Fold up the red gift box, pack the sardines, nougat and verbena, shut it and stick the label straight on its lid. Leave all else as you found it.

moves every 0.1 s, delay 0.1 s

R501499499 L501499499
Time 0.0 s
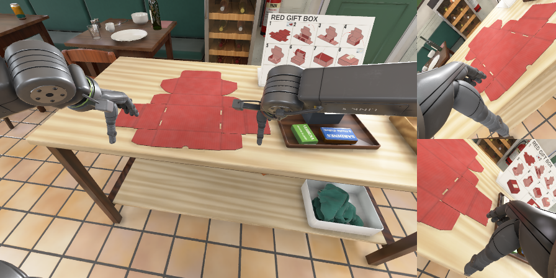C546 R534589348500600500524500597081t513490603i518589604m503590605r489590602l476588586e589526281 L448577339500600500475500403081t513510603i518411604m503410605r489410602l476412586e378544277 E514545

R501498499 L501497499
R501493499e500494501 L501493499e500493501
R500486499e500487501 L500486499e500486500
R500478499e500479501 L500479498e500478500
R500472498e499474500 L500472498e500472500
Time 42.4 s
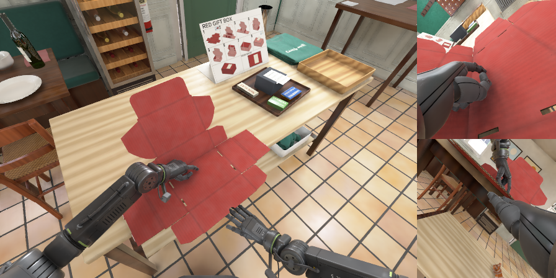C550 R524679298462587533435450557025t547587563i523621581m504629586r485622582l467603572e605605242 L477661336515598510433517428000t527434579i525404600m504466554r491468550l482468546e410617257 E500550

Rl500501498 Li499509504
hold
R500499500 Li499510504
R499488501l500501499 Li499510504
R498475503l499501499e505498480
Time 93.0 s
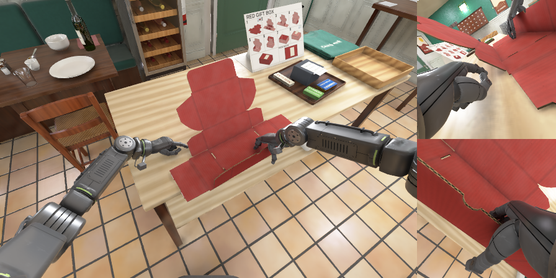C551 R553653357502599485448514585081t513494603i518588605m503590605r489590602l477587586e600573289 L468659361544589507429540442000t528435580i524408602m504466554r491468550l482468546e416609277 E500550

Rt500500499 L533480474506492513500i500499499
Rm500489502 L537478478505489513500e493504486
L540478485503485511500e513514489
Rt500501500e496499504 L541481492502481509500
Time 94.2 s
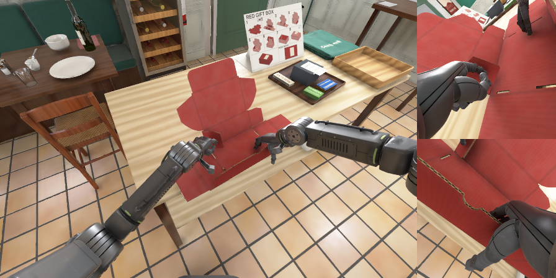C550 R553653358502599485449514585081t513495604i518588605m504591605r489590602l477587586e600572289 L500650357508598520464522409000t528435580i524409602m504466554r491468550l482468546e439619272 E500550

Rm500487502
Li500498500
Rm499487502 L500500500
hold
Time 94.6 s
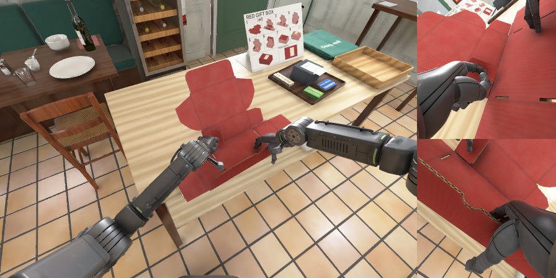C551 R553653358502599485449514585081t513494603i518588605m504590605r489590602l477587586e600572289 L502651358507598520469521407000t528435580i524407602m504466554r491468550l482468546e441619273 E500550

hold
L490496488502507500500i501498499
L480494475503515499500
L472499460504520498500
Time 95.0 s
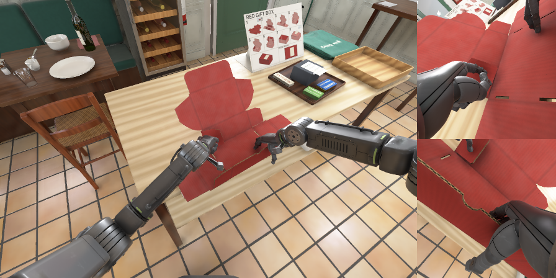C551 R553653358502599485448514584081t513494603i518588605m504590605r489590602l477587586e600572289 L501651358507598520468521408000t528435580i524407602m504466554r491468550l482468546e439619272 E500550

Rt500501501 L470506450504521498500
L473511442503519498500i500502501
L476511438502517498500i499502501
L479509435501515499500i499502501
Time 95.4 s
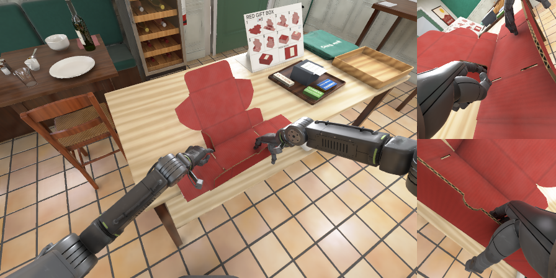C551 R553653358502599485448514584081t513494604i518588605m503590605r489590602l477587586e600572289 L492651344513596523449527418000t528435580i525405601m504466554r491468550l482468546e421619263 E500550

L483507433500514499500
Rt500499499 L492507434499512500500i500501500
L504508440499510500500
Rm500487502 L520508458499508500500
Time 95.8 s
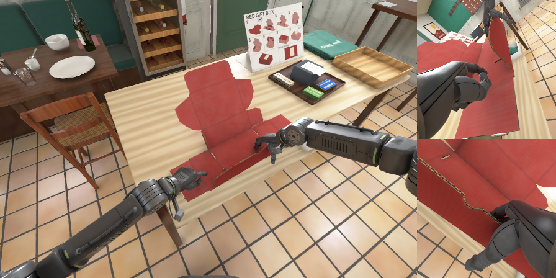C550 R553653358502599485448514584081t513494604i518588605m503590605r489590602l477587586e600572289 L486654324518596522438528427000t528435580i524407602m504466554r491468550l482468546e406616250 E500550

Rt500500501 L530507479
Rt500501501 L528503502499503500500
L518500519
Rt500500499 L504497531500503500500
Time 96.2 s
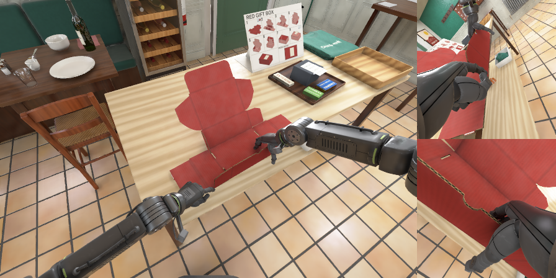C550 R553653358502599485448514585081t513493604i518588605m503590605r489590602l477587586e600572290 L493656314519596520433528431000t528435580i524408602m504466554r491468550l482468546e409618246 E500550

L495498537500504500500
L493498540500508500500
Rt500500501 L496499541500511500500
Rt500501501 L502499541500514500500
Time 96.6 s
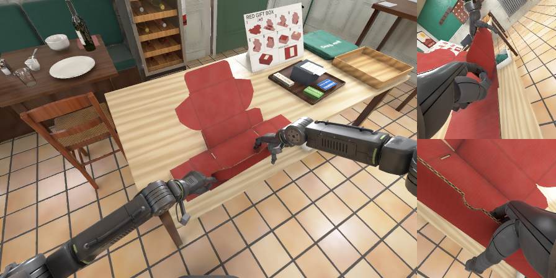C550 R553653358502599485448514585081t513494603i518588605m503590605r489590602l477587586e600572290 L494656325520596519430527434000t528435580i525409602m504466554r491468550l482468546e409616256 E500550

L509498541499517501500i499498499
Rt500501500 L516497538498519503500
Rt500499499 L522496535497520504500i499497499
L526495528497519505500
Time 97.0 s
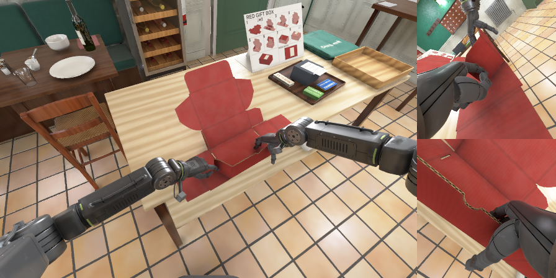C550 R553653358502599485449514585081t513495604i518588605m503589605r489590602l477587586e600572289 L496656337522597514419526448000t528435580i524409602m504466554r491468550l482468546e410608274 E500550

L528495521497518505500
L529495513498517505500
L528496508499515504500
L521497504499511503500i500497499
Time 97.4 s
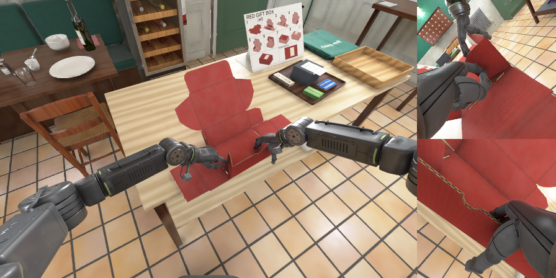C551 R553653357502599485448514585081t513493603i518588605m503589605r489590602l477587586e600572289 L504655345519598507408520465000t528435580i524408602m504466554r491468550l482468546e419601288 E500550

hold
hold
Li501498499
Rm499488502
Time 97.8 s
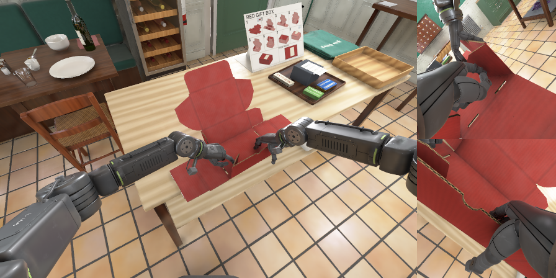C551 R553653357502599485448514585081t513493603i518588605m504589605r489590602l477587586e600572289 L509654346517599505405517474000t528435580i523407602m504466554r491468550l482468546e425600292 E500550

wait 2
Li501499500
hold
Li502500500
Rm499489502 Li502499499
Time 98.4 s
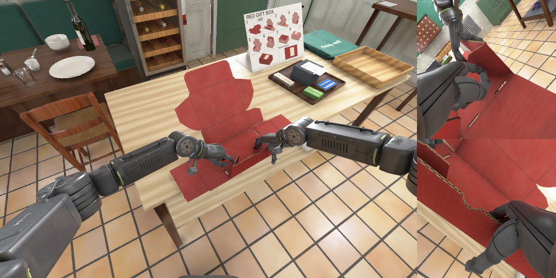C551 R553653357502599485448514584081t513493603i518588605m503589605r489590602l477587586e600572289 L509654346517599505405517474000t528435580i525407601m504466554r491468550l482468546e425600292 E500550

hold
L501500499i501499499
hold
Rm500489503 Li501500500
hold
Li500501501
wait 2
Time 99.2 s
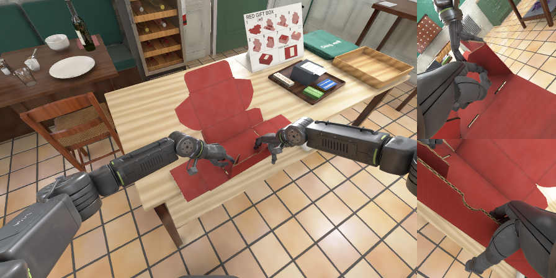C551 R553653357502599485448514585081t513493603i518588605m503590606r489590602l477587586e600572289 L510654346517599505405517474000t528435580i525408602m504466554r491468550l482468546e425600292 E500550

Li500499500
hold
Rm499489502
Li500498499
hold
L498500499500499499500
L486500496501492498500
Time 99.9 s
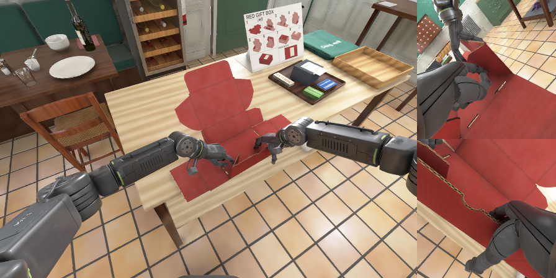C551 R553653358502599485448514585081t513493603i518588605m503589606r489590602l477587586e600572289 L510654346517599505405517474000t528435580i524408602m504466554r491468550l482468546e425600292 E500550

L472501492502485496500
Rm499490501 L464500483503479495500
L463499473503477494500i501500499
L467497462503477494500
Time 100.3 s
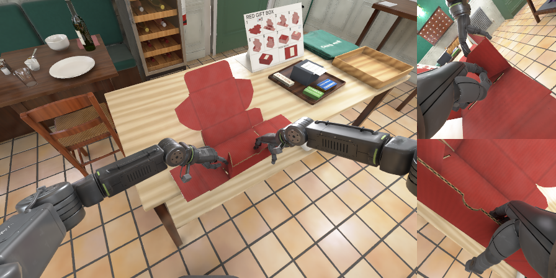C551 R553653357502599485448514584081t513493603i518588605m503589605r489590602l477587586e600572289 L501654343519598509411521460000t528435580i524407602m504466554r491468550l482468546e417602287 E500550

L471498454504477494500i500501500
Rm500490502 L475501446505477494500
L478504440505476494500
L481508436506476494500
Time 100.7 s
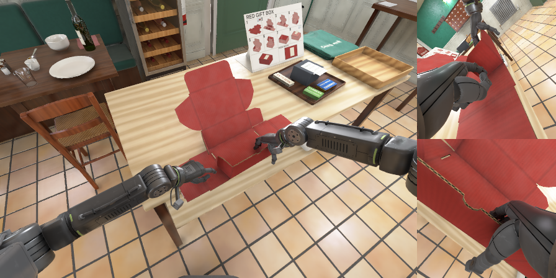C551 R553654357502599484448514584081t513493603i518588605m503590605r489590602l477587586e600572289 L492654329522596519426529440000t528435580i524408601m504466554r491468550l482468546e405609267 E500550

L482512435506477495500
Rm500489503 L481523440507478496500
L481533449507481496500
L481541464507484497500
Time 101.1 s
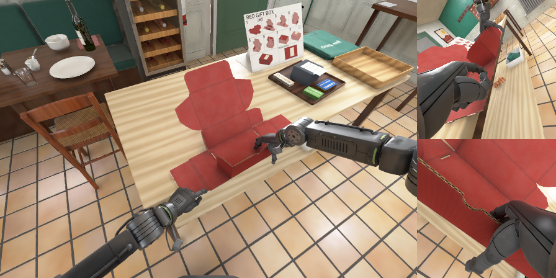C550 R553653358502599484449514585081t513493603i518588605m503590605r489590602l477587586e600573290 L485660308523592532447539425000t528435580i524408602m504466554r491468550l482468546e408618227 E500550

L483541482506488497500
L486532506505492498500
L489521524504496498500
L493510525503498499500
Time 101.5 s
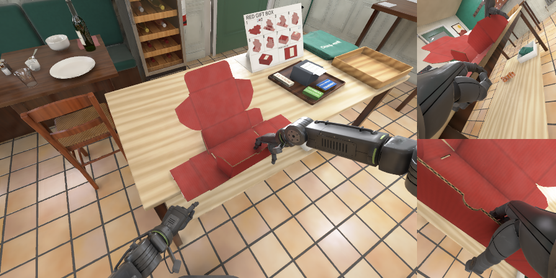C550 R553653358502599485449514585081t513493603i518588605m503590605r489590602l477587586e600573290 L480670306522589539457545422000t528435580i524408602m504466554r491468550l482468546e415619215 E500550

hold
L499500506
L500499502
Li499500500
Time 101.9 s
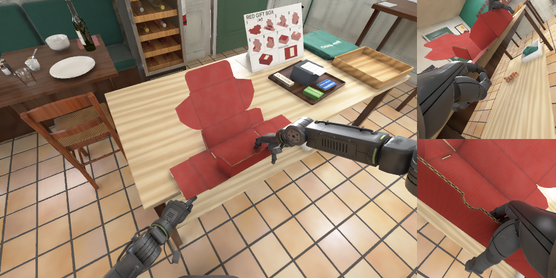C550 R553653358502599485449514585081t513493603i518588605m503590605r489590602l477587586e600573290 L479671311522588541458547423000t528435580i525408602m504466554r491468550l482468546e417621218 E500550

Rm500488502 L500500501500500500500
hold
L500500500
L500499500
L500487502500501500500
L501471506500503500500
L502458513500505500500
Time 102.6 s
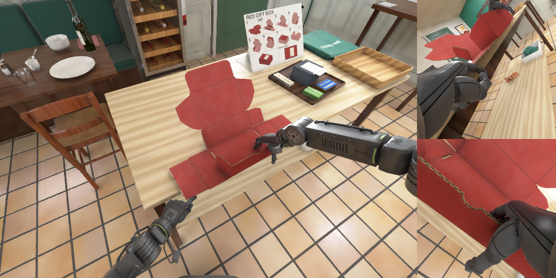C550 R553653358502599485449514585081t513493603i518588605m503590605r489590602l477587586e600573290 L479669311523588542457547423000t528435580i524409602m504466554r491468550l482468546e414620220 E500550

L503452519500507500500i499499500
L504452525499509500500
L506452530499511500500e463481563
L511454533499512500500i500498500e469478569
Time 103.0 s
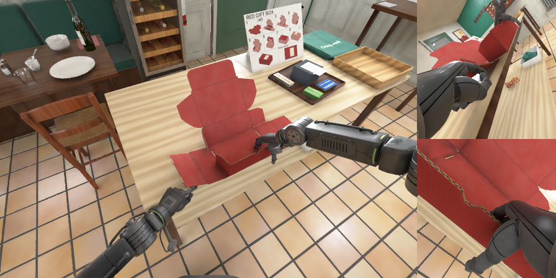C550 R553654358502599485449514585081t513493603i518588605m503590605r489590602l477587586e600573290 L480657316525588540452547426000t528435580i524409602m504466554r491468550l482468546e406617229 E500550

L515456535500513500500e477477570
L521460535500513500500
L525463534500513500500i500500499
L529468533499511500500i500501500
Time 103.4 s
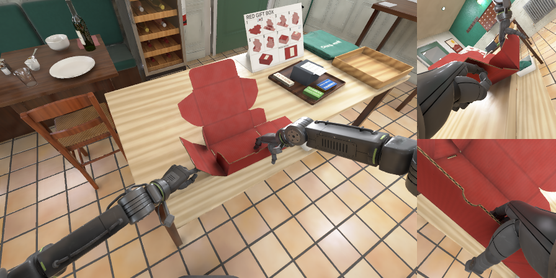C550 R553653358502599485449514585081t513493603i518588605m503590605r489590602l477587586e600572290 L486641328530588536441547434000t528435580i524409603m504466554r491468550l482468546e399609255 E500550

L530473532498509500500i500499499
L530480530498507501500i500495498
Rm501488502 L528486528498506502500
L525494526498504502500i501494498
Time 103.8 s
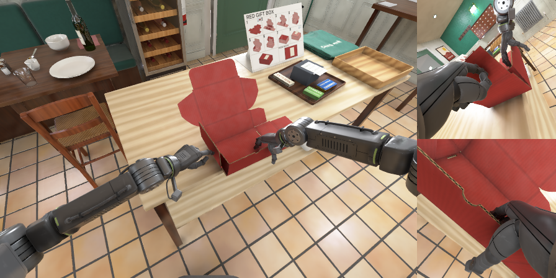C550 R553653358502599485449514585081t513493603i518588605m503590605r489590602l477587586e600572289 L494634337533589532435546439000t528435580i524410603m504466554r491468550l482468546e402606268 E500550

L520500526498502502500
L513505525498501502500
Rm501489502 L508508525498500502500
Rt499501500 L502510525498500503500
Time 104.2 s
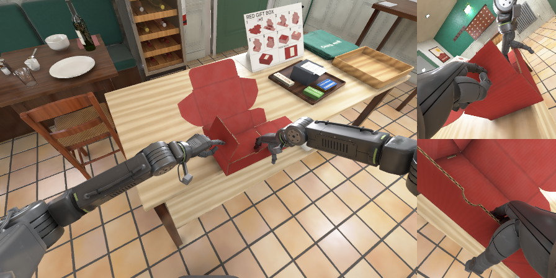C550 R553653358502599485449514585081t513493603i518588605m503589605r489590602l477587586e600572289 L501633346532590528432543440000t528435580i525406602m504466554r491468550l482468546e409603280 E500550

L497512525498500503500i499498499
L492511525498500503500
Rm501489502 L488509525498499503500
L490506519i498502501
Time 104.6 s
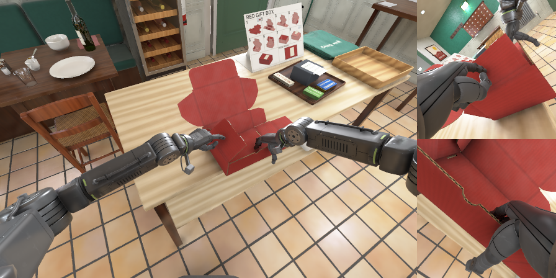C550 R553653358502599485449514585081t513494603i518588605m503589605r489590602l477587586e600572290 L500636353530592526431540440000t528435580i526403600m504466554r491468550l482468546e411601284 E500550

hold
L497502504i498504502
L499501501i497505502
hold
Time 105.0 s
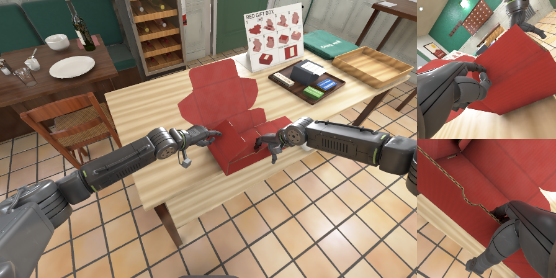C550 R553653358502599485449514585081t513494603i518588605m503589605r489590602l477587586e600572290 L498638358529592526431539439000t528435580i526402600m504466554r491468550l482468546e411599286 E500550

Rt501500500m501489502 Li497506503
L500501500499500501500i498507503
Li498508503
Li498508503
Li498509503
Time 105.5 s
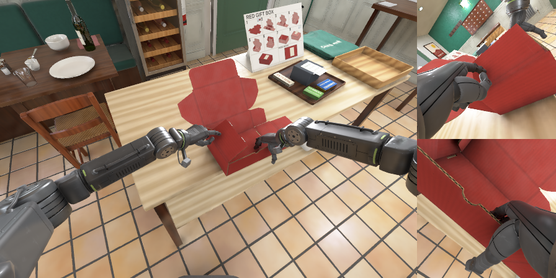C550 R553653358502599485449514585081t513494603i518588605m503589605r489590602l477587586e600572289 L497637358529592525431539439000t528435580i524404601m504466554r491468550l482468546e411598287 E500550

Li499509503
Li499510503
Rm501490502
hold
Li500508502
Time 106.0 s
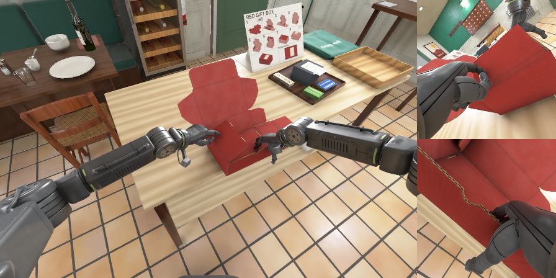C550 R553653358502599485449514585081t514494603i518588605m503589605r489590602l477587586e600572289 L497637358529592525431539439000t528435580i523408602m504466554r491468550l482468546e411598287 E500550

hold
Li500508502
hold
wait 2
Li501506503
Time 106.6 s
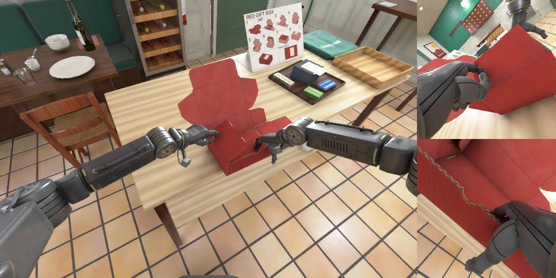C550 R553653358502599485449514585081t514494603i518588605m503589605r489590602l477587586e600572289 L497637358529592525431539439000t528435580i523409602m504466554r491468550l482468546e411598287 E500550

Rt499500500
hold
hold
hold
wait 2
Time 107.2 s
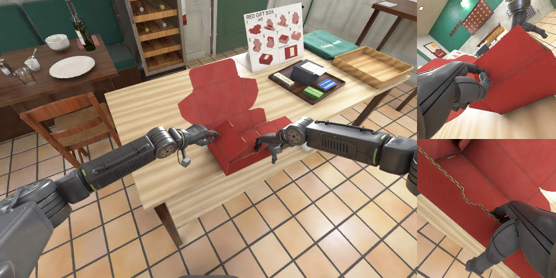C550 R553653358502599485449514585081t513494603i518588605m503589605r489590602l477587586e600572289 L497637358529592525431539439000t528435580i524409603m504466554r491468550l482468546e411598287 E500550

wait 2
Rt501500500 Li501505501
hold
Rm501491502
Li501505501
hold
Li501504501
Li501504501
hold
L502502499i501504501
Rt499500500
hold
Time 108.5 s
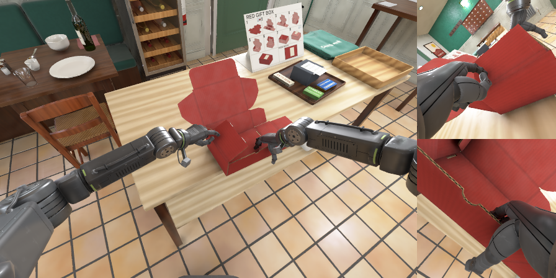C550 R553653358502599485449514585081t514494603i518588605m503589605r489590602l477587586e600572289 L497637358529592525431538439000t528435580i524409602m504466554r491468550l482468546e411598287 E500550

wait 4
Li501503501
hold
L502503500499502501500
Rm501491503 L504505504499504501500
L506506507499506501500
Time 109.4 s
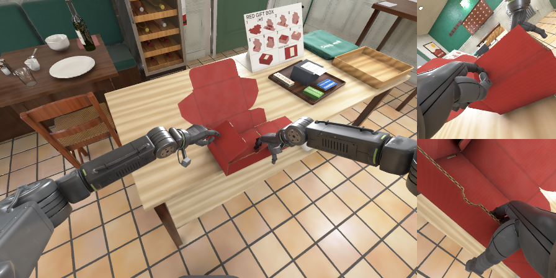C550 R553653358502599485449514585081t513494603i518588605m503590605r489590602l477587586e600572289 L498638359529592525430538439000t528435580i524409602m504466554r491468550l482468546e411598287 E500550

L507507510500507501500
Rt500498500 L506506510500506501500i501500501
Rt500496501 Li500499500
Rm502491502
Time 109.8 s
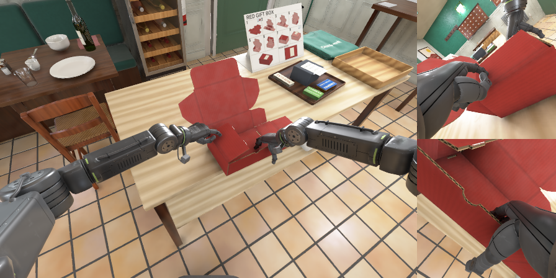C550 R554653358502599485449514585081t513493603i518588605m503590606r489590602l477587586e601572290 L499639362531592523427539444000t528435580i526410603m504466554r491468550l482468546e413594291 E500550

Li498500500
Li498499500
Rm502491501 L502504501499500502500
Li498499500
hold
R501506497497500499500 Li497500500
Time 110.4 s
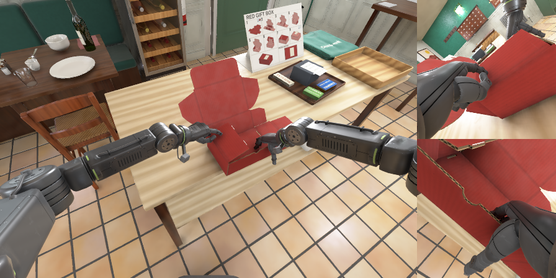C550 R554653358502599485449514585081t513489603i518588605m503590605r489590602l477587586e600572290 L499639362531592523426539445000t528435580i525408602m504466554r491468550l482468546e413593292 E500550

R499499500501503500500
R496492505506506501500
R494485508512507503500 L502503500
R491478509517506504500m499502500
R490477506521504505500m498507499 Li499504502
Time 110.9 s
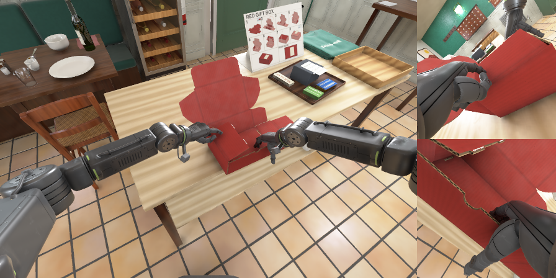C551 R552651359500600492454507589081t513490603i518588605m505581607r489590602l477587586e602572287 L499639362531592523426539445000t528435580i523405601m504466554r491468550l482468546e413593291 E500550

R490478504523502505500m498507499
R490479501525501505500m499505499 Li500505502
R491480499525501504500
R491480495526502504500 Li501505502
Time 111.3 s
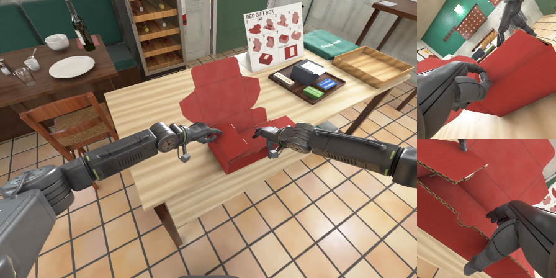C551 R549644362496598518457482588081t513490603i518588605m503589606r489590602l477587586e607577280 L499639362531592523426538445000t528435580i523405601m504466554r491468550l482468546e413593292 E500550

R491481492526503503500 Li501506502
R489481489526504502500
R486482487526505502500
R479483483525505501500 Li501507502
